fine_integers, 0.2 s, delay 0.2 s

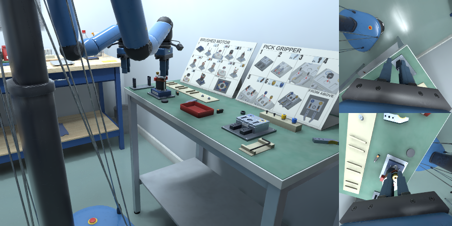R 483 33 122, 0 0 -100, -92 -40 0, 14. L 420 279 106, 0 0 -100, 85 53 0, 23. Base. Camera -318 -892 380, 63 69 -36, 74 -67 1
48251,3304,12198,-26245,17211,-3,1428,42046,27917,10571,15248,27426,7,2340,0,0,0

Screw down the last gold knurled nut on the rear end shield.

48276,3311,12188,-15318,27400,-25,1002,42052,27910,10569,15248,27427,7,2340,-15,-13,-2
